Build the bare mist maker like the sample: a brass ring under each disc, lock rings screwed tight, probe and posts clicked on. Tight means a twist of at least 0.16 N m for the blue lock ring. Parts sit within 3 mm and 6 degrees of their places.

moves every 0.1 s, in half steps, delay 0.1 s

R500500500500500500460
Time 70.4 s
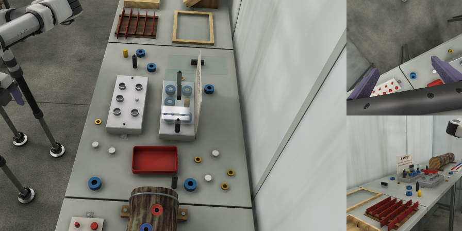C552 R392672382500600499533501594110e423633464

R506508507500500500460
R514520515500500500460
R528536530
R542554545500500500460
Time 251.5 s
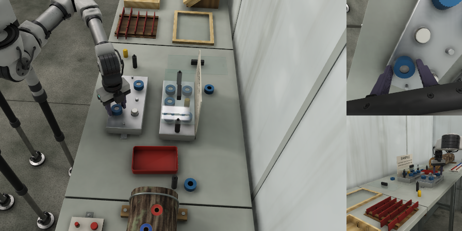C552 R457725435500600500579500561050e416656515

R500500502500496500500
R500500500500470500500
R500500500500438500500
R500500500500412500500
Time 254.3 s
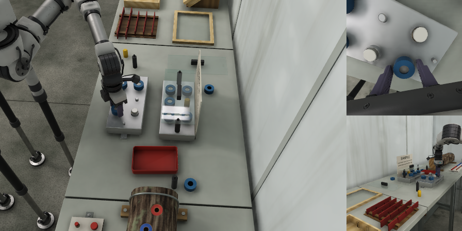C552 R457726436500600500556500417050e416644512

hold
hold
R500500500500506500500
R500500500500532500493
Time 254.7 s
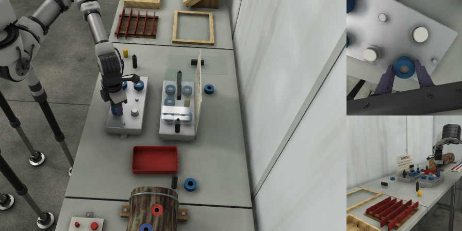C552 R457725436500600500555500417041e416644512

R500500500500562500500e499514504
R500500500500586500504
R500500500500602500500
R500500500498608500500
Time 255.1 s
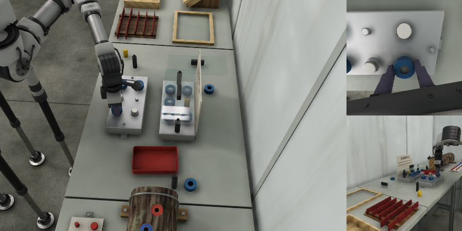C552 R457726436500600500508500400041e416646513

R500500500498608500500
R500500500500610500500
R500500500498610500500
R500500498499610502500
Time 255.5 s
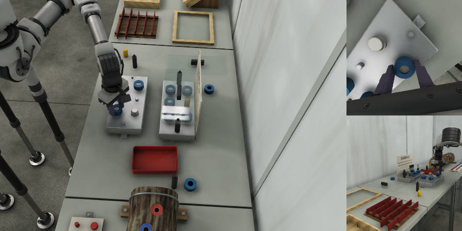C552 R457726436501600500433501426041e416648513

R500500498500610502500
R500500498499610502500
R500500500499610502500
R500500500499610502500e499518504
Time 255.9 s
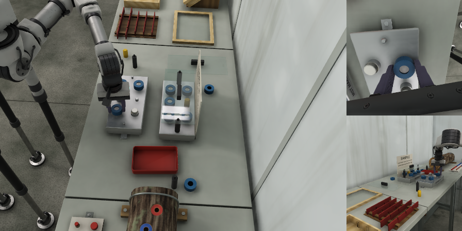C552 R457726436501600500400501499042e416650514

R500500498499610502500
R500500498500610502500
R500500498500610500500
R500500500500610502500
